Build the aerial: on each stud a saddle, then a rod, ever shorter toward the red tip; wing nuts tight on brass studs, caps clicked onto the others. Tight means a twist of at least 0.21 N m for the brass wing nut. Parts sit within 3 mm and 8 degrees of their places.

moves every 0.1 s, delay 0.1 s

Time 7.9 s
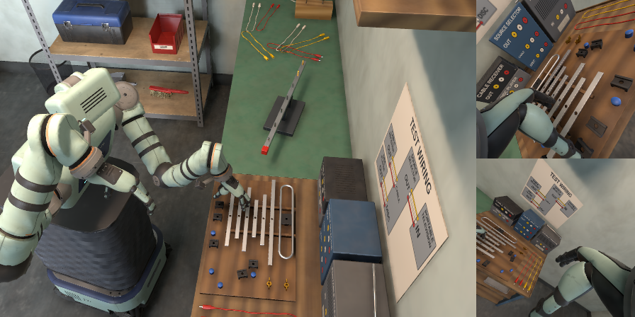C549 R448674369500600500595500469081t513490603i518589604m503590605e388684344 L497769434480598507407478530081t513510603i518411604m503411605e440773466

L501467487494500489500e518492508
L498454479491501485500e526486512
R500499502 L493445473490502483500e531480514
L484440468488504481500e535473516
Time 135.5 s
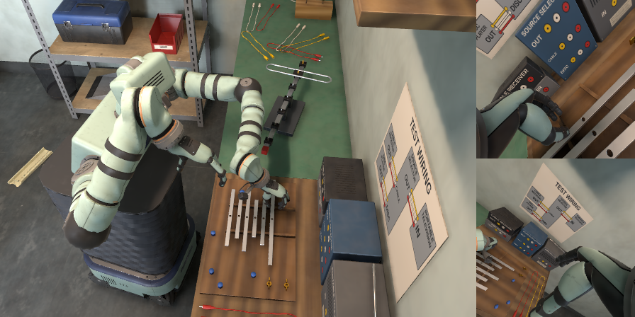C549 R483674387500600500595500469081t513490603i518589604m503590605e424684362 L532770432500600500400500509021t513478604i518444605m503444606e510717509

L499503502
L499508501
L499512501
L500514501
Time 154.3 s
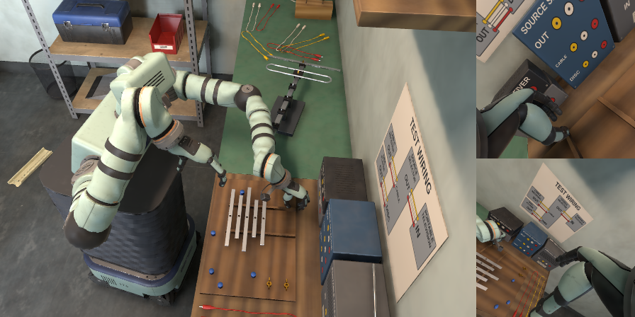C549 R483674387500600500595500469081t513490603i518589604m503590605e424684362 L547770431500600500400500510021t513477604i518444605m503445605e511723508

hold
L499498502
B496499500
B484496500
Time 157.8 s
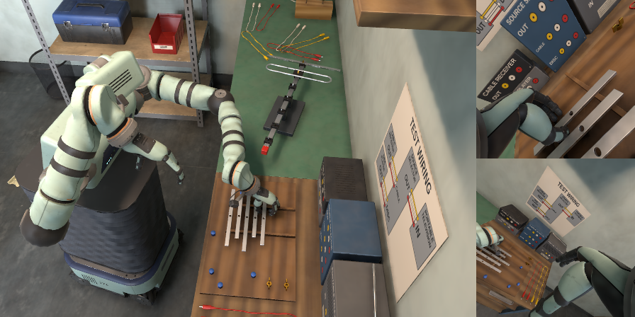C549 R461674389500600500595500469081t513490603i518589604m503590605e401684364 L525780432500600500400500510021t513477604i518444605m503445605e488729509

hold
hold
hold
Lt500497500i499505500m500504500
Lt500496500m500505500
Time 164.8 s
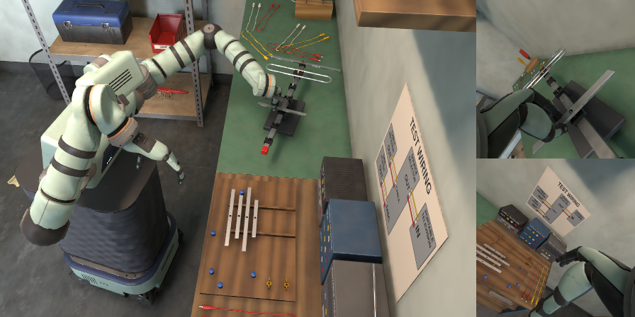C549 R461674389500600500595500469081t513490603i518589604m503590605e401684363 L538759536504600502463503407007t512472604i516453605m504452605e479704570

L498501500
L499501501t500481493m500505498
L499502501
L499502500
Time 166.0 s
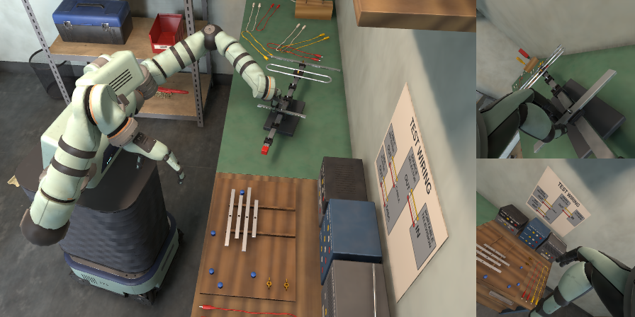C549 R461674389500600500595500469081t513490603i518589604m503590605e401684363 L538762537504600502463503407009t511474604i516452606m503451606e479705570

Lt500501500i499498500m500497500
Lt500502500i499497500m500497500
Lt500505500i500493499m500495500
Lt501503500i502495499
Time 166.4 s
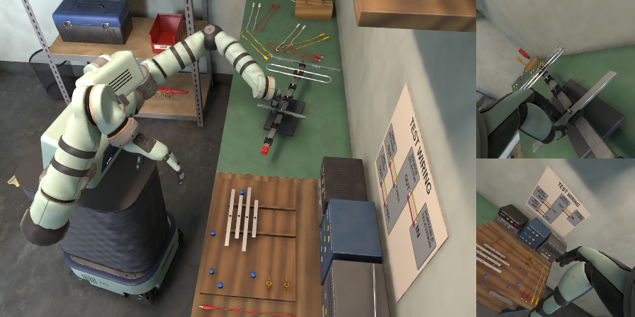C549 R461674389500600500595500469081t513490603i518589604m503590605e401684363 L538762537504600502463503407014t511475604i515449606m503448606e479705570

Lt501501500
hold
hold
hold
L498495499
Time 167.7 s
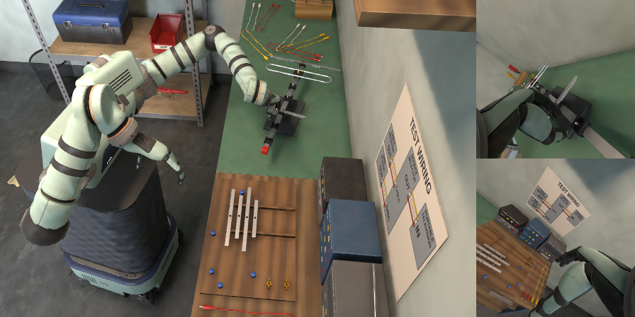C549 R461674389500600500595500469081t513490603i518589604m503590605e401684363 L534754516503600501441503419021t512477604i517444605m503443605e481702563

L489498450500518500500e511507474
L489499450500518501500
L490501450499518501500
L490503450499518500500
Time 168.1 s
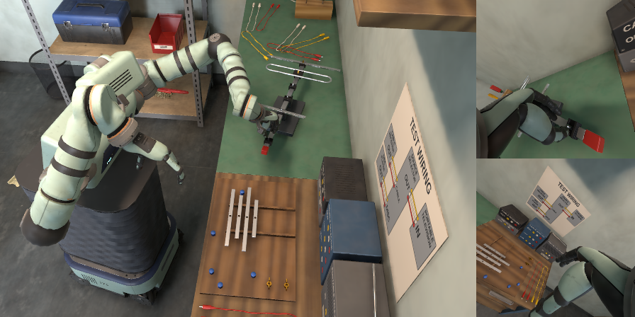C549 R461674389500600500595500469081t513490603i518589604m503590605e401684364 L530754494502600500421502439021t512477604i517444605m503443605e486703552

L490507451500518500500
L490510452500518501500
L490511452499518501500
L490511452499518500500
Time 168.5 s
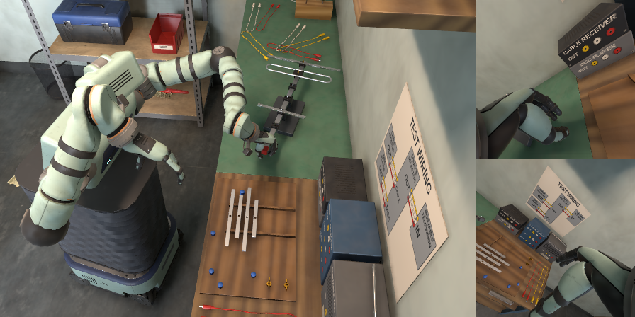C549 R461674389500600500595500469081t513490603i518589604m503590605e401684364 L526758472501600500407501462021t512477604i517444605m503443605e489707538

L490511452499518500500
L490511452499518500500
L491511452500518500500
L491511456500516500500
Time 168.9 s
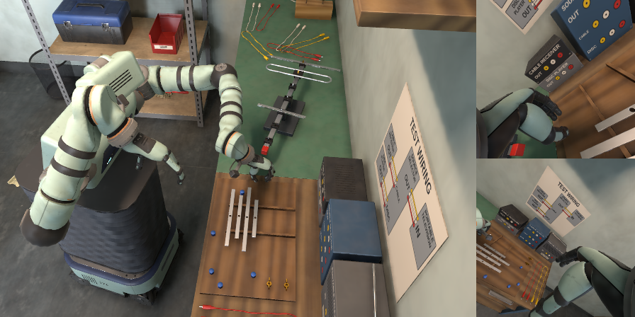C549 R461674389500600500595500469081t513490603i518589604m503590605e401684364 L521764450500600500401500489021t512477604i517444605m503444605e490714524

L492512463499514499500
L495510473499511499500
L497509485499506500500
L498506494499503500500
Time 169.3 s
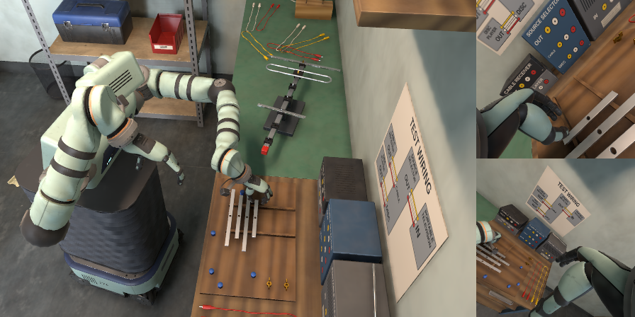C549 R461674389500600500595500469081t513490603i518589604m503590605e401684364 L518769435500600501400500508021t512477604i517444605m503444605e489720512

L499501499
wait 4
L500499502
hold
L500498502
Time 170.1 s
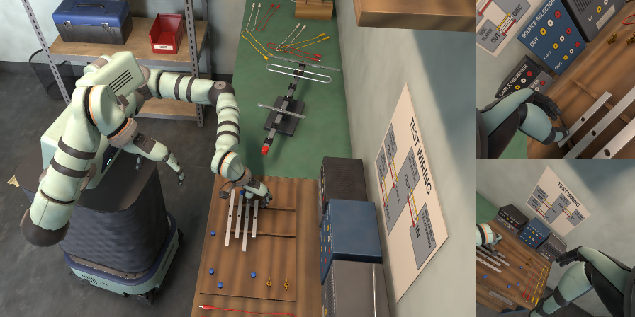C549 R461674389500600500595500469081t513490603i518589604m503590605e401684364 L518770433500600500400500509021t512477604i517444605m503444605e489722511

hold
hold
L499501501
L499504501
L499508501
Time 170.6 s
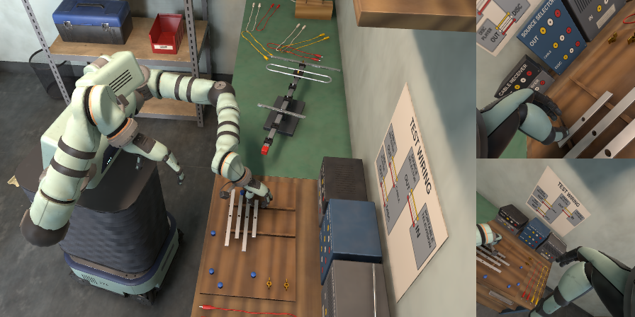C549 R461674389500600500595500469081t513490603i518589604m503590605e401684364 L518771434500600500400500509021t512477604i517444605m503444605e489722511

L499512501
L499514501
L499513502
L499509502
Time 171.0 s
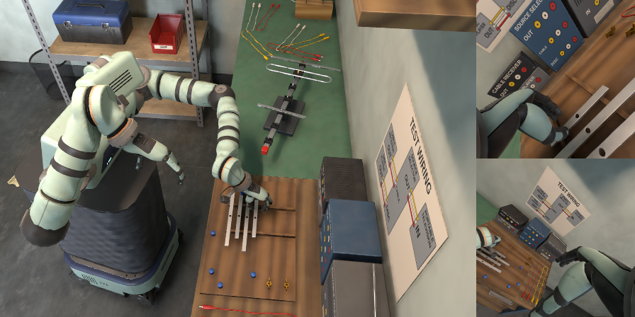C549 R461674389500600500595500469081t513490603i518589604m503590605e401684364 L519777433500600500400500509021t512477604i517444605m503444605e489726511

L499504501
L499502501
L499501501
L499500501
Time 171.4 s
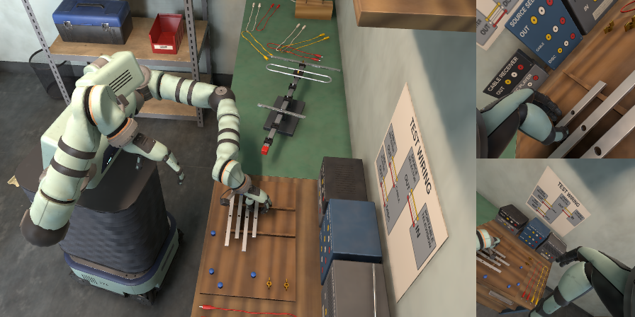C549 R461674389500600500595500469081t513490603i518589604m503590605e401684364 L518780434500600500400500509021t512477604i517444605m503444605e489728511

hold
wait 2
Lt501496501i500503501m500505500
hold
Lt500495500i500504500m500505500
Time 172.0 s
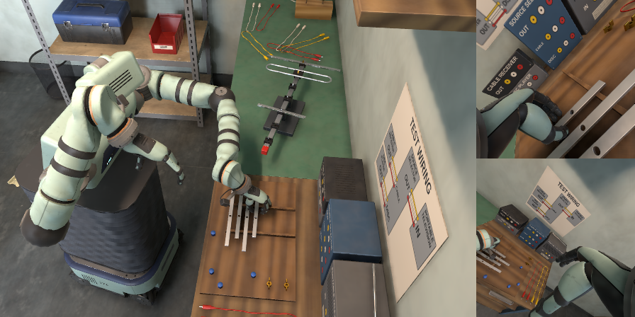C549 R461674389500600500595500469081t513490603i518589604m503590605e401684364 L518780434500600500400500509018t512476605i517445606m503446605e489728511

Lt500494500i500506500m500505500
Lt500494500i500506500m500505500
Lt500499500i500506500m500501500
Lt500494498i500504499m500502499
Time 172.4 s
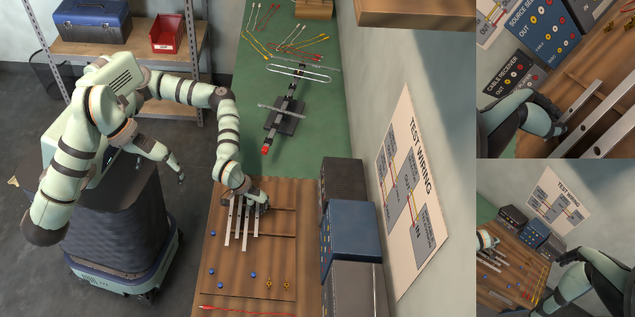C549 R461674389500600500595500469081t513490603i518589604m503590605e401684364 L518780434500600500400500509009t513472606i517450606m503450606e489728511

Lt501486495i500508497m500505498
Lt502478492i500511495m500507497
Lt503478491i499513494m501508496
Lt503478491i499514494m501508496
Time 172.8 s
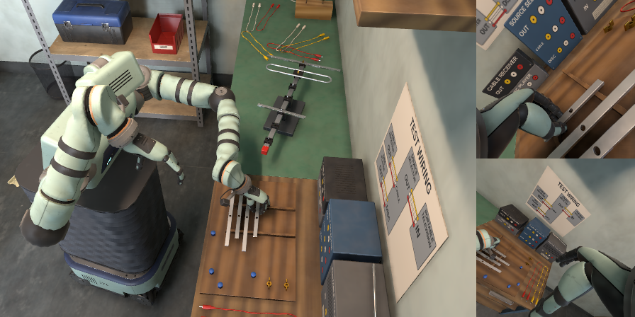C549 R461674389500600500595500469081t513490603i518589604m503590605e401684364 L518780434500600500400500509007t513470605i518451606m503451606e489728511

hold
Lt502478491
hold
hold
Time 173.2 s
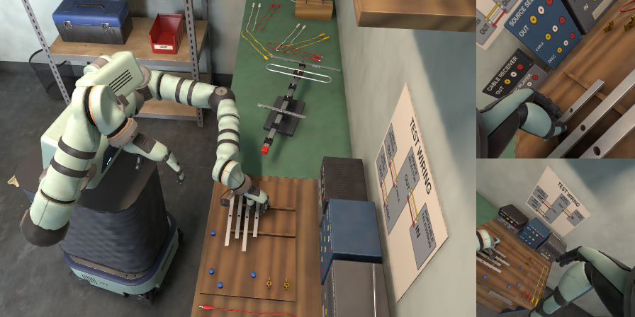C549 R461674389500600500595500469081t513490603i518589604m503590605e401684364 L518780434500600500400500509007t513470605i519452605m504451605e489728511

hold
L499495502
L500490504500502500500
L501486508500506500500
L502483513500510500500
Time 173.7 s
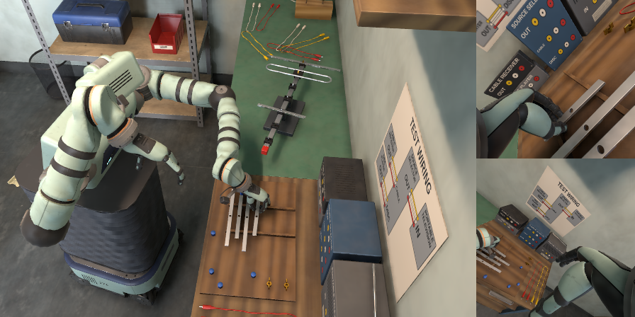C549 R461674389500600500595500469081t513490603i518589604m503590605e401684364 L519777435500600500401500514007t513470605i519452605m504451606e490726514

L503482517499514500500
L504482520499517500500
L505482521500518500500
L505482521500518499500
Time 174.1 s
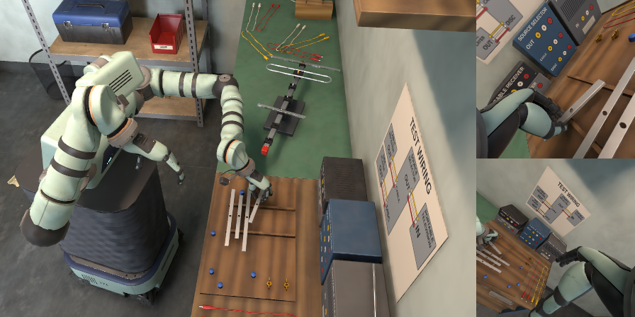C549 R461674389500600500595500469081t513490603i518589604m503590605e401684364 L521771442500600499406501534007t513470605i519452605m504451606e492725524

L505482521500517500500
L505482521500517500500
L504482521500518500500
L505483521500518500500
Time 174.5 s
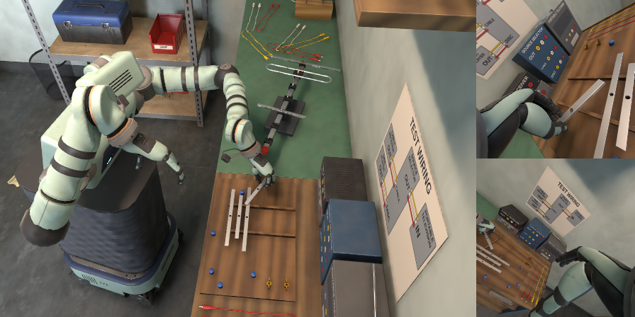C549 R461674389500600500595500469081t513490603i518589604m503590605e401684363 L523763450501600499418502558007t513470605i519452605m504451606e492724537

L505483520500517500500
L504485520500517500500
L504489520500518500500t503478491
L505494521500518500500
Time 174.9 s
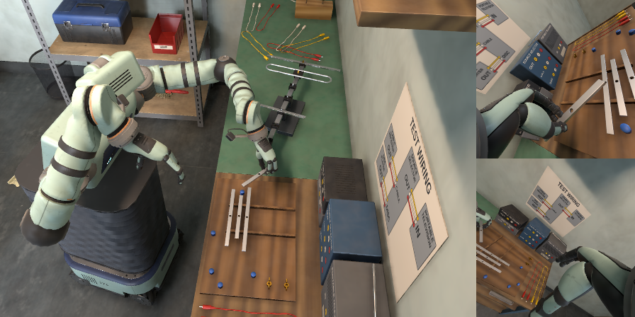C549 R461674389500600500595500469081t513490603i518589604m503590605e401684363 L525757459501600499437502577007t513470605i519452605m504451606e491724548

L505497521500517500500
L505498521500517500500
L504499520500518500500
L505499520500518500500
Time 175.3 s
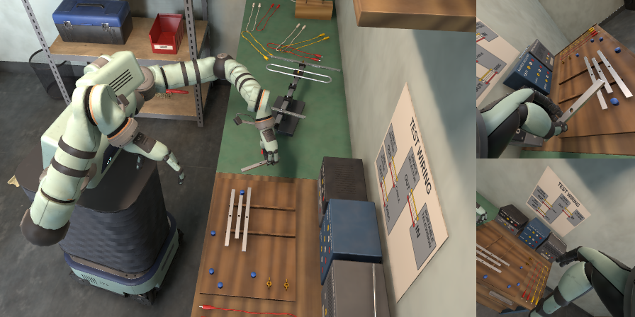C549 R461674389500600500595500469081t513490603i518589604m503590605e401684363 L528756468501600498460502592007t513470605i519452605m504451605e489726555

L505499520500517500500
L504499520500517500500
L504498520500518500500
L504498520500518500500
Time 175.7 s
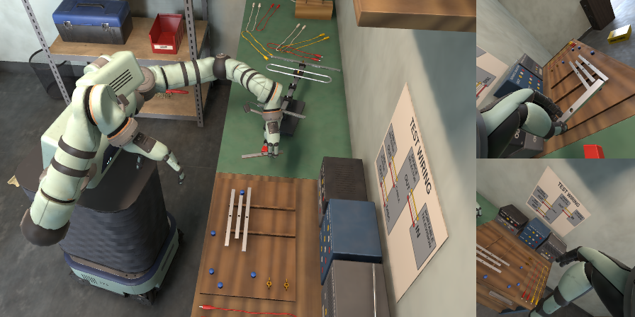C549 R461674389500600500595500469081t513490603i518589604m503590605e401684363 L530756477501600497486503599007t513470605i519452605m504451605e488729559

L504499520500518500500
L505499520500517500500
L505499520500517500500
L504499520500518500500
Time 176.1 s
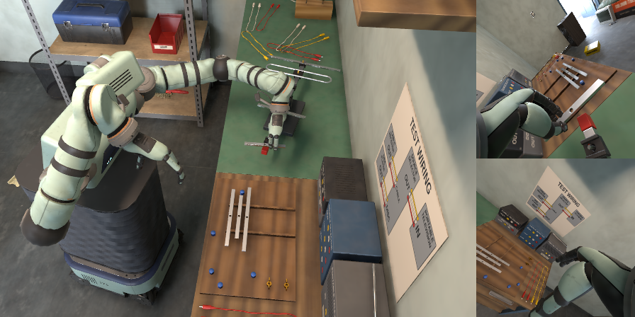C549 R461674389500600500595500469081t513490603i518589604m503590605e401684363 L533756486500600496513504599007t513470605i519452605m504451605e488731559

L503498518500517500500
L503498517500515500500
L502499513501511500500
L501499507501506500500
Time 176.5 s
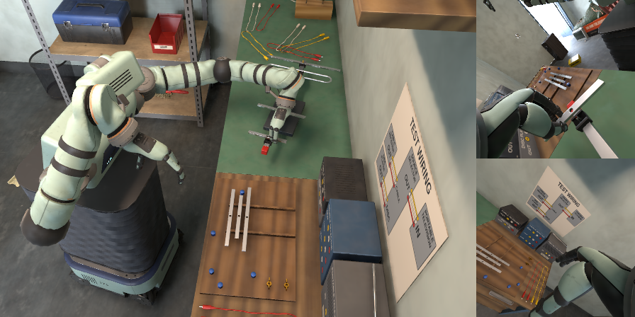C549 R461674389500600500595500469081t513490603i518589604m503590605e401684363 L535756493499600496537505593007t513470605i519452605m504451605e489731557

L500498503
Lt504478491i498514494
L498499501500500500500
hold
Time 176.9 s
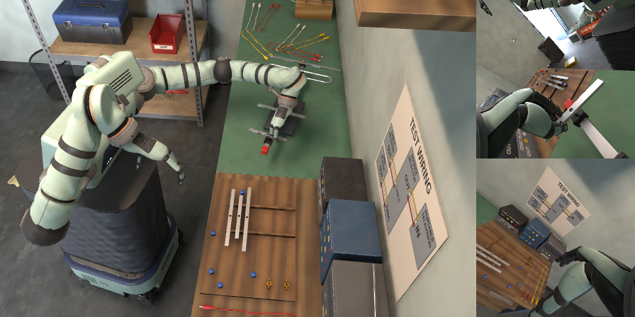C549 R461674389500600500595500469081t513490603i518589604m503590605e401684363 L536756495499600496540504592007t514470605i519452605m504451605e489730555

hold
L500499500501499500500
L501500499501497500500
L501501499501497500500
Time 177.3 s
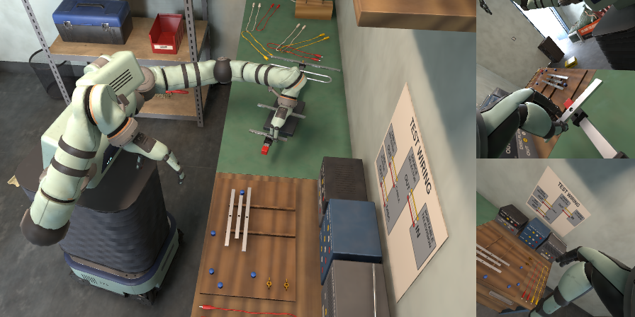C549 R461674389500600500595500469081t513490603i518589604m503590605e401684363 L536757495499600497539503592007t514470605i518451605m504451605e489730555

L500502500501497500500
hold
L499500500500499500500
L499500500
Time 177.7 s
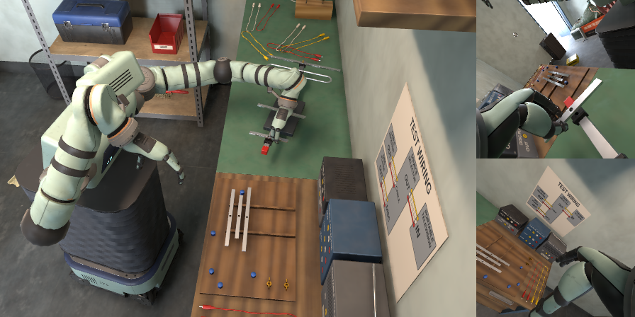C549 R461674389500600500595500469081t513490603i518589604m503590605e401684363 L536758494498600498536503593007t514470605i518451605m504451605e489731555

L499501500
L499502501
L498502501
hold
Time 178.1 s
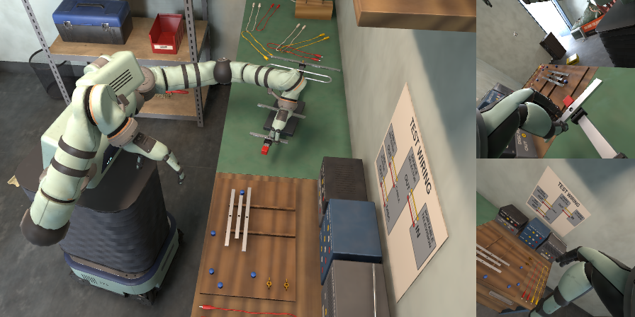C549 R461674389500600500595500469081t513490603i518589604m503590605e401684363 L536759494498600498535502594007t514470605i518451605m504451605e489731555

hold
L499498500
hold
Lt502478491m500507497
L499499500500501501500
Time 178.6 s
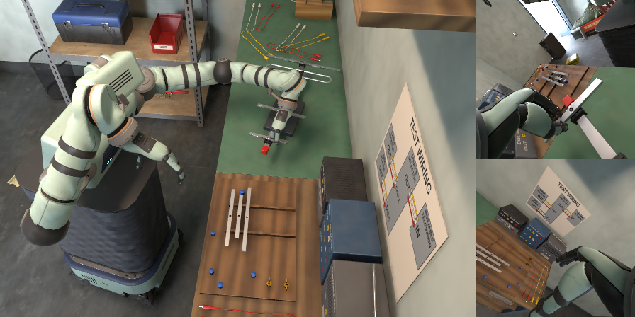C549 R461674389500600500595500469081t513490603i518589604m503590605e401684363 L536759494498600498535503594007t514470605i518451605m504451605e489732556

L499501500
L499502500
L498502500
L498502500
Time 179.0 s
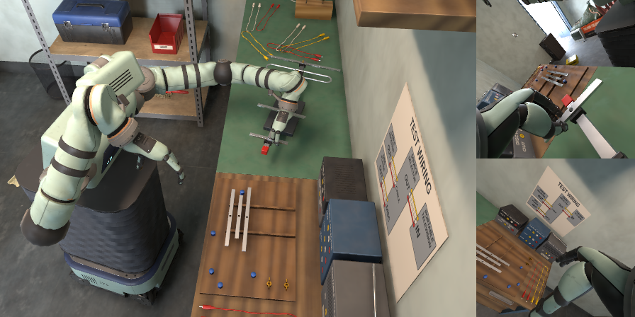C549 R461674389500600500595500469081t513490603i518589604m503590605e401684363 L536761494497600498536503593007t514470605i518451605m504451605e489732555

L499502501
hold
hold
hold
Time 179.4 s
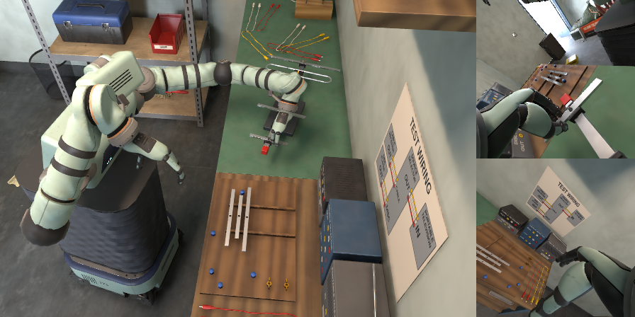C549 R461674389500600500595500469081t513490603i518589604m503590605e401684363 L537762494497600498536503593007t514470605i518451605m504451605e489733555

hold
L498499500
L497499499
hold
hold
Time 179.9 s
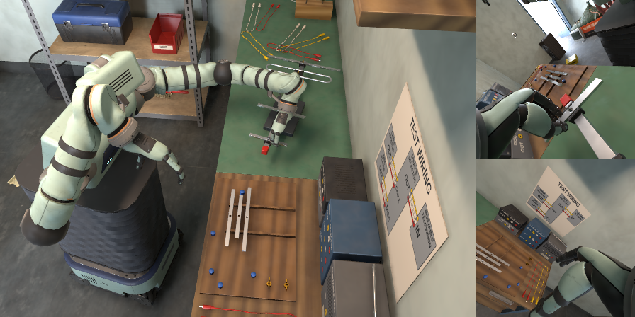C549 R461674389500600500595500469081t513490603i518589604m503590605e401684363 L536762494497600498536503593007t514470605i518452605m504451605e489733555

hold
Lt501488496i499507497m500504498
L499498500t499500500i500501500m500501500
Lt500501500i500499500m500499500
Lt500501500i500498500m500498500
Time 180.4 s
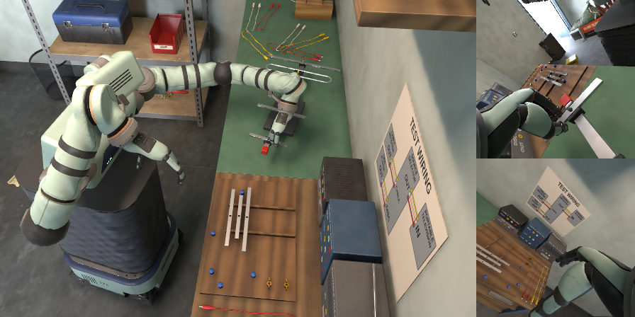C549 R461674389500600500595500469081t513490603i518589604m503590605e401684363 L536762494497600498536503593008t513471605i518451606m504451606e489733555

Lt500501500i500498500m500497500
Lt500502500i500497500m500497500
Lt500505500i500495500m500495500
Lm500497500
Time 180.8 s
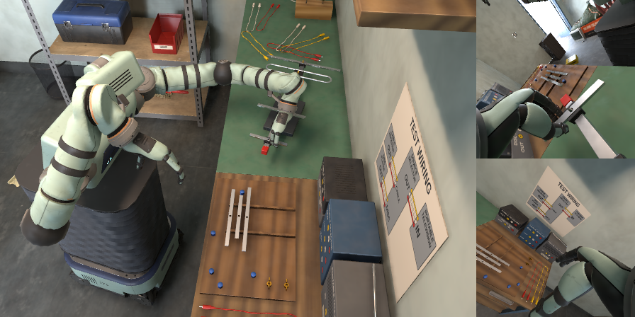C549 R461674389500600500595500469081t513490603i518589604m503590605e401684363 L536762494497600498536503593014t513474605i518448606m504447606e489733555

hold
Lt500500499i499499500
hold
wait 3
L498495500
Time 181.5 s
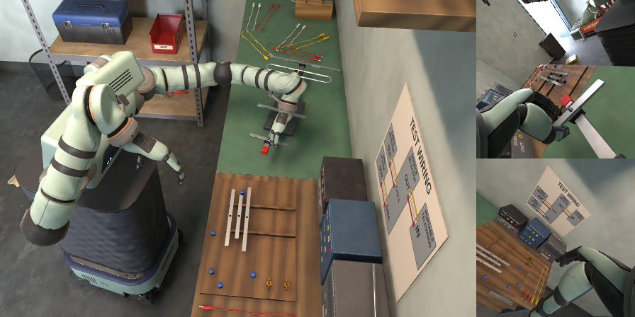C549 R461674389500600500595500469081t513490603i518589604m503590605e401684363 L536762494497600498536503593020t513477604i517444606m504445606e489733555

L498491499500499500500
L496488496500496500500i500501499
L494486490500491499500
L492488485500486499500i500501500
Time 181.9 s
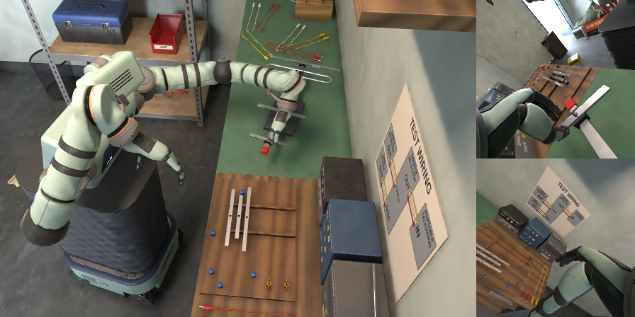C549 R461674389500600500595500469081t513490603i518589604m503590605e401684363 L535758492497600498532503595019t513477604i517445605m504445606e489732555

L491493482500484500500
L491496481500482500500
L490498480500482500500
L490498479499482500500
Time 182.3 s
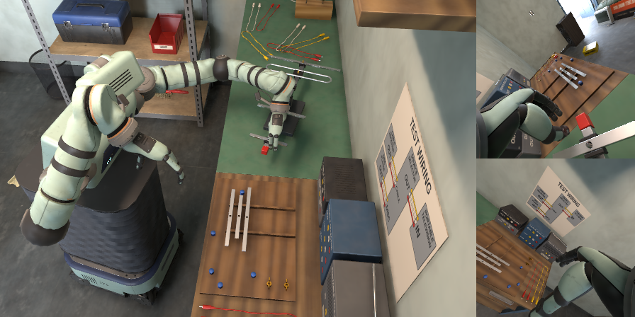C549 R461674389500600500595500469081t513490603i518589604m503590605e401684363 L532756484499600499507501600019t513477604i517445605m504445606e488731559

L490498479499481500500
L490498480500482499500
L490498480500482499500e501492496
L490499480500482500500
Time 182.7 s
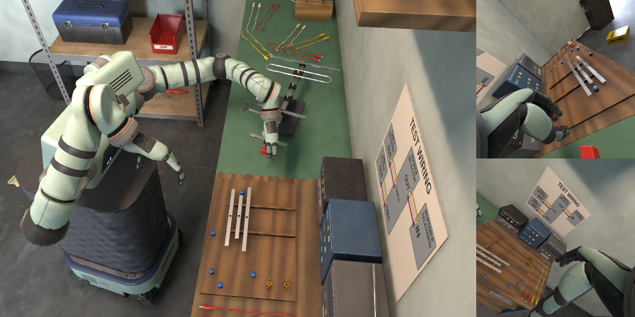C549 R461674389500600500595500469081t513490603i518589604m503590605e401684363 L528756475500600499479501598019t513477604i517445605m504445606e488729559

L490498480500482500500
L490499480500482500500
L490500480499481500500
L490503480500481500500
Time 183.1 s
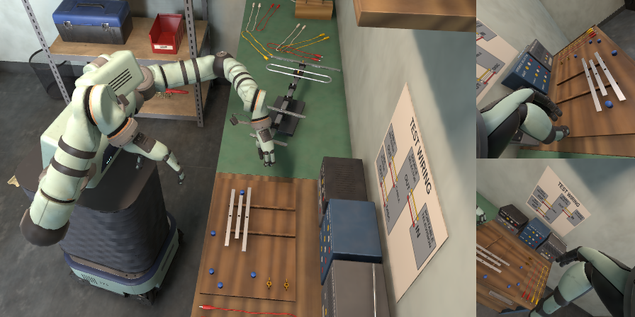C549 R461674389500600500595500469081t513490603i518589604m503590605e401684363 L524756466500600499452501588019t513477604i517445605m504445606e489725556

L490505480500482500500
L490507479500482499500
L490508480500481499500
L490508480500481500500
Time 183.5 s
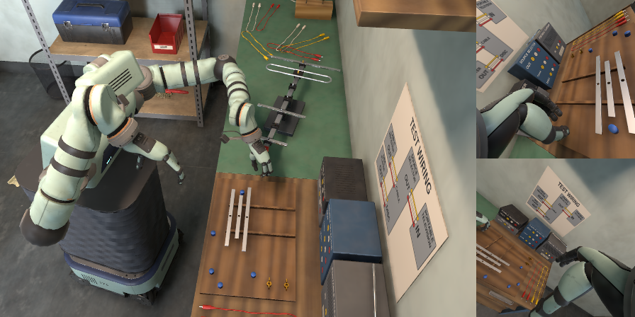C549 R461674389500600500595500469081t513490603i518589604m503590605e401684363 L520760456501600499430501571019t513477604i517445605m504445606e491723548

L490507480500482500500
L491507480500482500500
L490507480500481500500
L490508480500481500500
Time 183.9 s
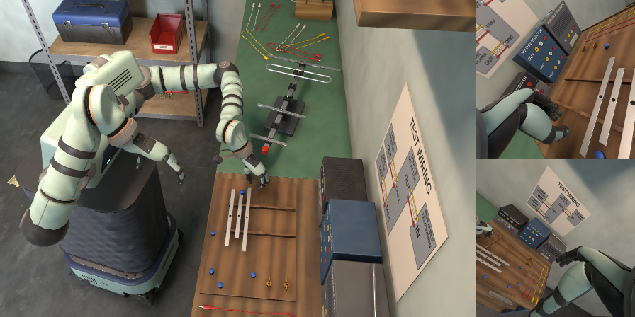C549 R461674389500600500595500469081t513490603i518589604m503590605e401684363 L516764447500600500412500548019t513477604i517445605m504445606e492721536

L490508480500482500500
L490507481500482500500
L491507482500483499500
L493507485500486499500
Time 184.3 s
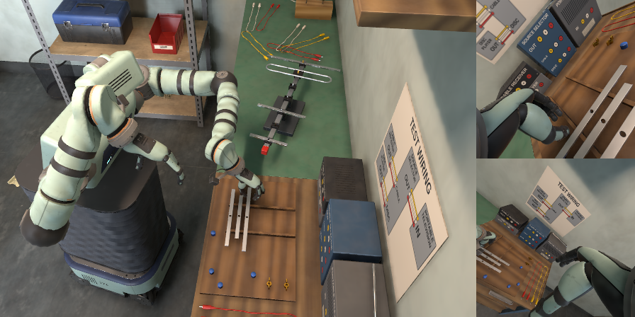C549 R461674389500600500595500469081t513490603i518589604m503590605e401684363 L512768438500600500402500522019t513477604i517445605m504445606e491719521

L495506491500491500500
L496504496500495500500
hold
hold
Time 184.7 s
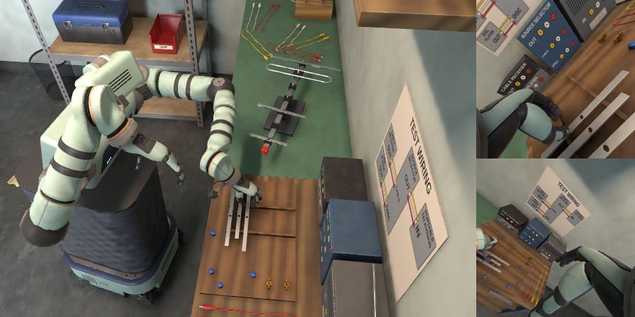C549 R461674389500600500595500469081t513490603i518589604m503590605e401684363 L510771434500600501400500510019t513477604i517445605m504445606e488719512

hold
hold
L501501501499500501500
L502503501
L501507501
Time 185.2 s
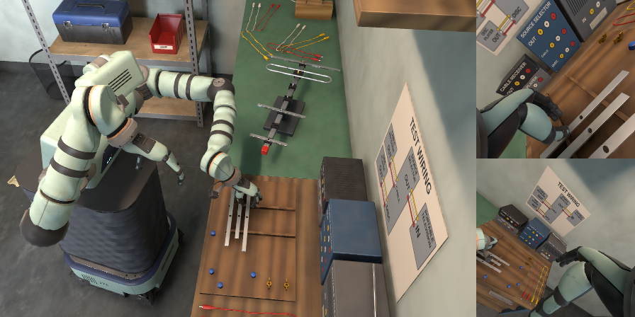C549 R461674389500600500595500469081t513490603i518589604m503590605e401684363 L511771434500600500400500510019t513477604i517445605m504445606e488719512

L499511501
L499513501
L499512501
L499509502
